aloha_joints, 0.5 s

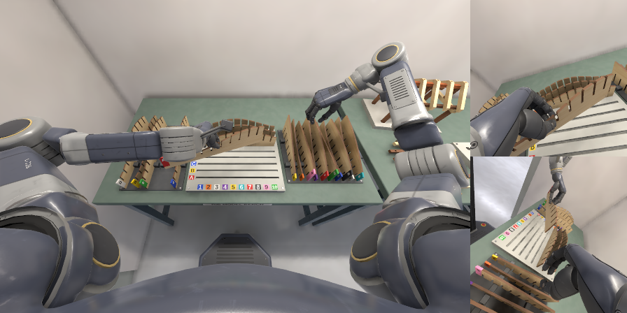R joints 46 76 -58 52 97 -103 -82, 544 -311 235, 0 0 -100, 0 100 0, 16, tips 15 32 124, 24 62 125, 6 63 125, -9 40 66, -22 39 59. L joints 40 84 -95 126 39 -81 109, 440 66 221, 12 -31 -94, -97 -23 -5, 0, tips 16 -39 124, 21 -55 126, 3 -53 125, -12 -51 121, -28 -51 109. Torso joints 672. Base. Head 0 57. Camera 104 -1 663, 54 0 -84, 0 -100 0
[0.702, 1.458, -1.656, 2.193, 0.677, -1.411, 1.898, 0.00, 0.016, -0.039, 0.124, 0.021, -0.055, 0.126, 0.003, -0.053, 0.125, -0.012, -0.051, 0.121, -0.028, -0.051, 0.109, 0.809, 1.335, -1.020, 0.915, 1.696, -1.796, -1.440, 0.16, 0.015, 0.032, 0.124, 0.024, 0.062, 0.125, 0.006, 0.063, 0.125, -0.009, 0.040, 0.066, -0.022, 0.039, 0.059, 0.672, 0.000, 0.000, 0.000, 0.001, 1.000]

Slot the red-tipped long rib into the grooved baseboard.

[0.568, 1.425, -1.720, 2.150, 0.655, -1.230, 1.742, 0.00, 0.015, -0.057, 0.117, 0.020, -0.043, 0.121, 0.004, -0.049, 0.123, -0.012, -0.049, 0.121, -0.028, -0.051, 0.109, 0.809, 1.335, -1.020, 0.915, 1.696, -1.796, -1.439, 0.17, 0.015, 0.031, 0.124, 0.024, 0.062, 0.125, 0.006, 0.062, 0.125, -0.009, 0.040, 0.066, -0.021, 0.039, 0.060, 0.672, 0.000, 0.000, 0.000, 0.001, 0.999]
